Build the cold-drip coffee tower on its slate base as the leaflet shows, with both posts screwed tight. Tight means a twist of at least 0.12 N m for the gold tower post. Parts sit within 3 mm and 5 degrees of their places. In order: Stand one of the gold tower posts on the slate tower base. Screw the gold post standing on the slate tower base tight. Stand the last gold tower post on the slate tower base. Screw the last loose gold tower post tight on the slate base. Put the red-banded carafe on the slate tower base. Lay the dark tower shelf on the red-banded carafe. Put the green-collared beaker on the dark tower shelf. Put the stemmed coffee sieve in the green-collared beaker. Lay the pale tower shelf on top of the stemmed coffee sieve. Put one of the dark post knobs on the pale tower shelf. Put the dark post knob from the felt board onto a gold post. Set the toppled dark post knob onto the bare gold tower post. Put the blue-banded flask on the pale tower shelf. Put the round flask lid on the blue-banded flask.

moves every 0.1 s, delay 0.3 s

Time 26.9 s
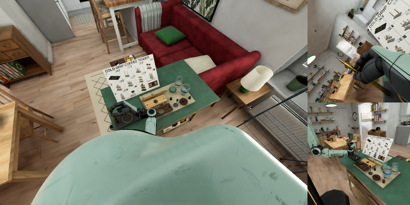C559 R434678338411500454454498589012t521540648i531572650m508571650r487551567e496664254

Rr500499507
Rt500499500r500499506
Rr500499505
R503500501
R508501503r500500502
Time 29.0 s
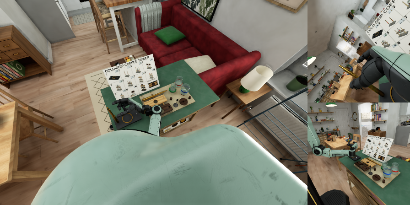C559 R443675342411500454454498589068t519499650i526617651m508555609r487549580e497663258

hold
hold
R500499500
R500496500e500496501
R500488500e500488501
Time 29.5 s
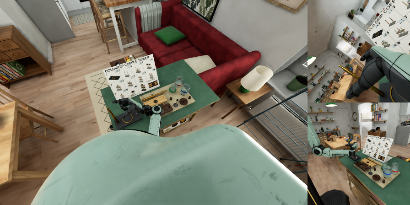C559 R443675342411500454454498589081t520487647i520622649m508552590r487549580e497663258

R500481500e500481501
R500478500e500479501
R500479500e500479501
R500485500e500482501
R500493500
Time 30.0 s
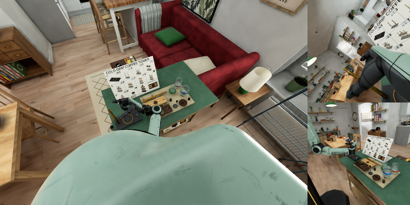C559 R443674342411500454454498589081t520487647i520622649m508552590r487549580e497663258

hold
hold
hold
hold
hold
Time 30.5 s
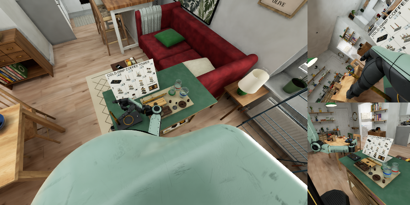C559 R443675342411500454454498589081t520487647i520622649m508552590r487549580e497663258

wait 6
R496495495502499497500t500507501i500498500
R490489490504498493500t500510501i500494500
R486485486506497490500t500512501i500492500
R485484484508497488500t500511500i500491499
R485484486509497487500t500511500i500491500
R485485488509497486500t500511500i500490500
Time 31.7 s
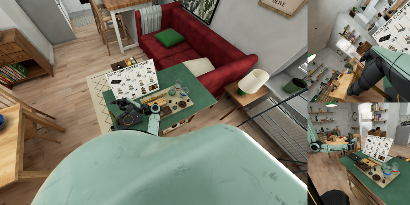C559 R440672339412508453452498588070t520495648i520616651m508552590r487549580e497663256

R487486490510498486500t500511500i500490500
R489488492510498486500t500511500i500490500
R491489494510498486500t500510500i500490500
R492490497511499487500t500510500i500489500
R493492499511499487500t500509500i500489500
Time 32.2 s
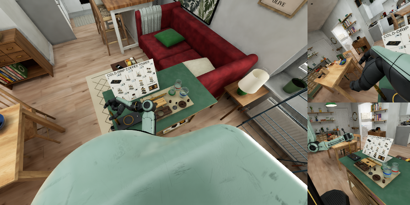C559 R432665332423543453447496585042t520514649i520599650m508552590r487549580e496664250

R494493500511499486500t499509500i500489500
R495493502511500486500t500509500i501489500
R496493503511500487500t500509500i500495500
R496494503511499487500t500503500i500495500
R496495504511499486500t500503500i500496500
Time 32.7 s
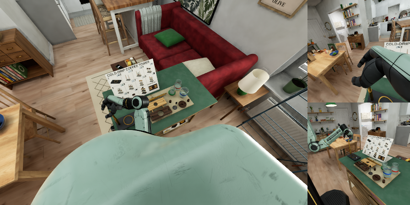C559 R429661332439571465444493583019t519529649i520583650m508552590r487549580e495664253

R497496504511500486500t500502499i500496499
R497497504511500486500t501513497i502487497m500501497r500500497
R498499504510499485500t500502500i500499500m500501500r500499500
R499501503509499485500t500504499i501495499m500500499r500500499
R500502502508500484500t499495502i499506502m500500502r500500502
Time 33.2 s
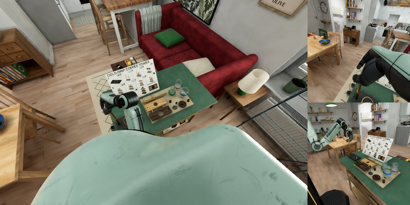C559 R428660335461590482441491580007t520537648i521574649m508552589r487549579e493663257

R502503501507500484500i499504501r500500501
R503503501506500486500r500500501
R504503501505500488500t500499500
R504503500504500490500
R503502500502501493500
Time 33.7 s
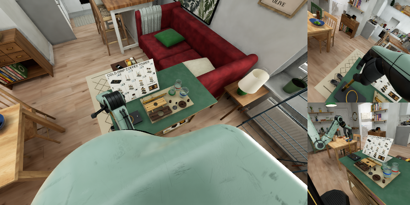C559 R430662337489599496439496579009t519536649i521576650m508553590r487548580e489663261

R501501500501500496500
hold
R500500500500500500500
hold
R500501499
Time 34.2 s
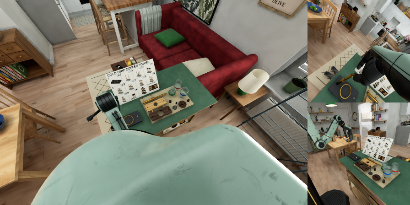C559 R432663337500600500439500579010t519536649i521576650m508553590r487548580e487662261

R500508499
R501515499
R501518499
R500517500
R500516500
R500515500
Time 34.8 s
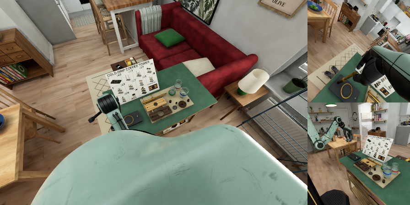C559 R432668337500600500439500579010t519535649i521576650m508553590r487548580e489663257

R500514500
R500512500
R500506500
hold
R500501499
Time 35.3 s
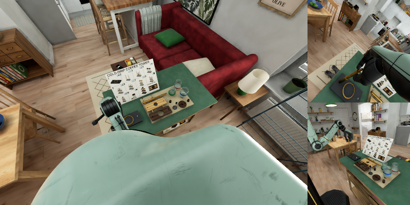C559 R432676337500600500439500579010t519535649i521576650m508553590r487548580e492663253

hold
Rt500502500i500498500
Rt500505500i500495500
Rt500505500
Rt500505500i501495500
Rt500505500i501495500
Rt500499500i500497500
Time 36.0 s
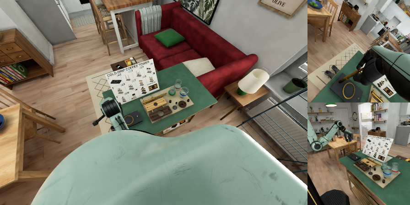C559 R432676337500600500439500579007t519537649i521574650m508553590r487548580e492664253

Rt501504498i501495498m500500499r500500499
Rt501509497i501491497m500500496r500500497
Rt501513496i502488495r500500496
Rm500500496
Rt501510497i502490497m500500496r500500496
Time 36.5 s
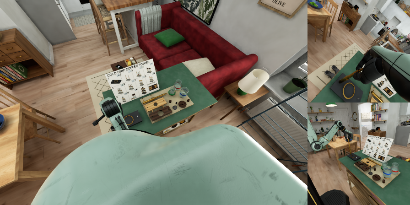C559 R432677337500600500439500579001t520541648i522570650m508553589r487548579e492663253

Rt501506499i501494499m500500496
Rt501504499i501495499m500500496r500500497
Rm500500496r500501497
hold
Rr500501498
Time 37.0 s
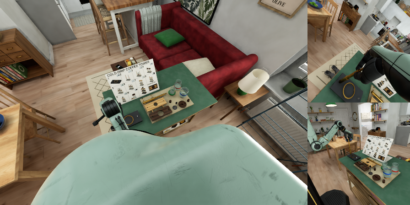C559 R432677337500600500439500579001t520542648i522570650m508553582r487548573e492664253

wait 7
Rt501507498i501494498m500500502r500500501
Rt500496500i501504500m500500503r500500503
Rt498495500i502505500m500500504
Rt494497500i506503500m500500503r500499503
Rt489502500i509498500m500500503r500499503
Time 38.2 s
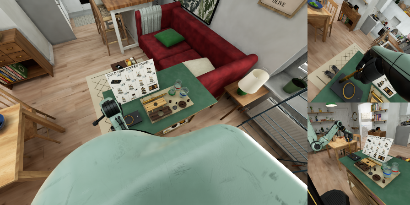C559 R432677337500600500439500579001t520541648i522571650m508553581r487550571e492664252

Rt488506500i510494500
Rt492508500i507493500m500500502r500500502
Rt500509500i501492499
Rt508511499i495489497r500500501
Rt512512498i494487496m500500501r500500501
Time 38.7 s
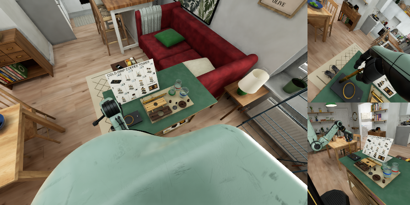C559 R432677336500600500439500579000t506543648i534569650m508553585r487549576e492664252

Rt512507499i496493498
Rt512507499i497494498m500500501r500500501
Rt512507498i497494497
Rt512509497i496494497
Rt513510496
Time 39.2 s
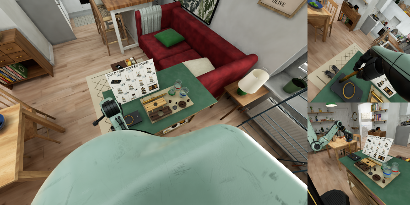C559 R432677337500600500439500579000t509547649i531562650m508553586r487549577e492664253

Ri496492496
Rt512512496i496491496m500501501
Rr500500501
Rt508513495
Rt500497500i498502500
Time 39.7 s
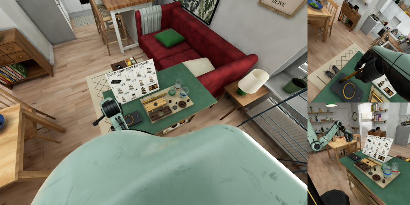C559 R432677336500600500439500579000t517543649i525567650m508553586r487549577e492664253

Rt498494500i498505500m500500502
Rt498494500i499506500
Rt495496500i504503500
Rt490501500i509500500
Rt487505500i512495500
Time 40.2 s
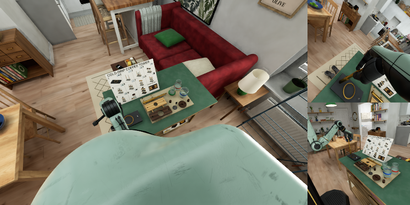C559 R432677337500600500439500579005t521539648i521573650m508554587r487549578e492664253

Rt488507500i510493500
Rt496508499i504492499
Rt505510499i497490498
Rt511512498i494487496
Rt513508500i495492498
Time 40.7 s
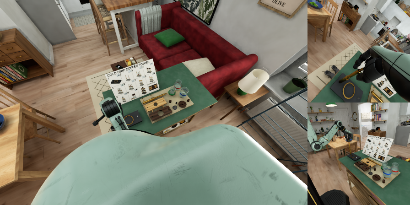C559 R432677337500600500439500579000t506544648i535567650m508553587r487549578e492664253

hold
Rt511507499i496494498
Rt510508497i496494497
Rt510509496i496493496
Rt511511496i496492496
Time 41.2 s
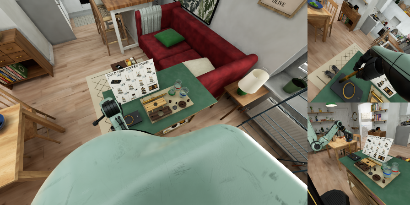C559 R432677337500600500439500579000t512546649i531563650m508553588r487549578e492664253

Rt510512496
Rt509513495i497490496
hold
Rt500498499i497503500
Rt498495500i498505500
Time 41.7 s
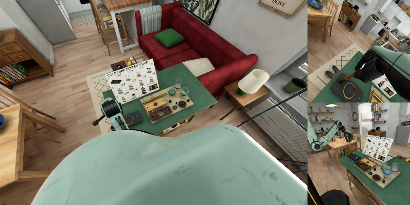C559 R432676336499600500439500579000t520543649i525567650m508553586r487549578e492664253

Rt497493500i498506500
Rt496495500i501504500
Rt492499500i507501500
Rt488504500i512497500
Rt488507500i512493500
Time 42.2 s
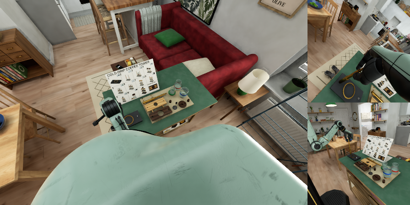C559 R432677337500600500439500579007t520538648i521574650m508553587r487549578e492664253

Rt493508500i507493500
Rt501509500i499491499
Rt508512499i494488497
Rt511512498i493487496
Rt512507499i496494498
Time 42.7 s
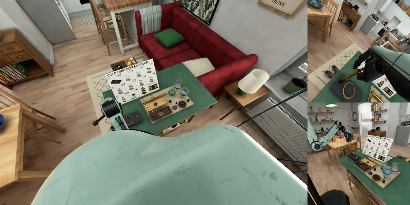C559 R432677337500600500439500579000t507546649i535566651m508553588r487549578e492664253

hold
Rt510506498i497494497
Rt510508497
Rt510509496i496493496
Rt509510496i496492496
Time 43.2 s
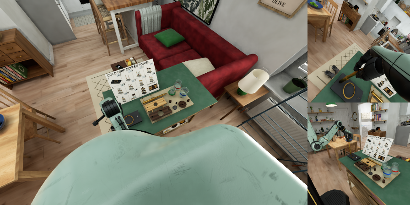C559 R432677336500600500439500579000t513546649i529563650m508553587r487549578e492664253

Rt508511496
Rt507512496i498489496
Rt505513495
Rt499497500i497503500
Rt497493500i498506500
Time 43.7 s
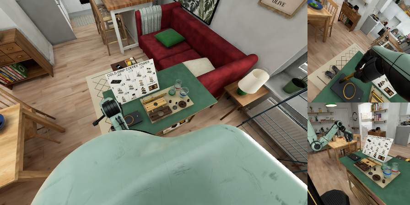C559 R432677336499600500439500579000t521544649i524568650m508553586r487549578e492664253

R501501501i500506500
Rt493496500i504503500
Rt489501500i510499500
Rt487506500i512494500
Rt490508500i509493500
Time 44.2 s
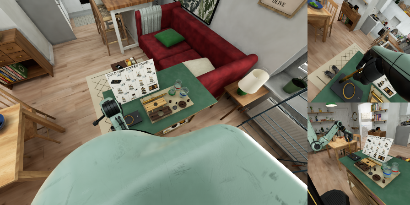C559 R432677337500600500439500579007t519538649i523574651m508553587r487549578e492664253

Rt498509499i502492499
Rt506511499i496489498
Rt511512498i494487496
Rt512507499i496492497
Rt512507499
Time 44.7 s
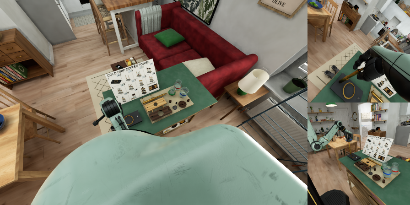C559 R432677337500600500439500579000t507546648i534565650m508553588r487549578e492664253

Rt512507498i497494497
Rt512508498i496493497
Rt512509497i495492496
Rt512510496
Rt512512496i496490496
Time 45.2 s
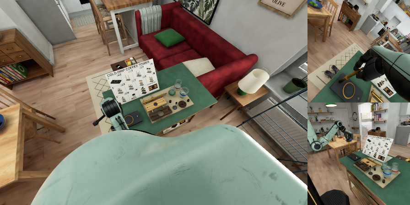C559 R432677337500600500439500579000t511545649i530565650m508553588r487549578e492664252

Rt511513496
hold
Rt505513496i500488496
Rt503506498i500496498
Rt502497499i499504499
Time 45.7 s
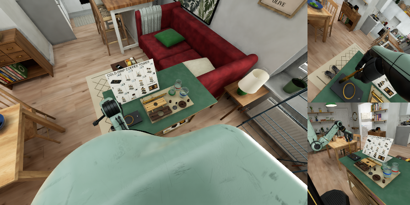C559 R432677337500600500439500579000t519542649i523568651m508553587r487549578e492664253

Rt502495500i499506500
Rt501496500
Rt499497500
Ri501501500
hold
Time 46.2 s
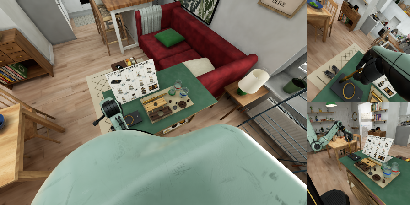C559 R432677337500600500439500579006t521538649i521574650m508553587r487549578e492664253

Ri499500500
Ri499501499m500499502r500500501
hold
Rt500501500i500498500r500500501
Rt500504500
Ri500497500
Rt499504500i500495500
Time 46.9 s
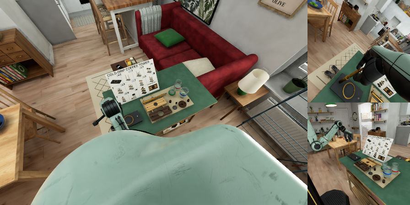C559 R432677337500600500439500579007t520537648i521575650m508553589r487549579e492664253

Rt499503500i500495500
Rt499499500i500497500
Rt501503499i501496498
Rt501508498i502492497m500500497r500500497
Rt501511497i502490496m500500496r500500496
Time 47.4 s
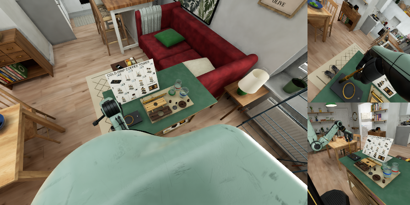C559 R432677337500600500439500579002t519540649i521571651m508552589r487549579e492664253

Rt501508498i501493498
Rt500506498i500494498m500500496r500500497
Rt500504499i500495499m500500496r500500497
Rm500500496r500500497
Rm500500496r500501497
Rt501505499r500501497
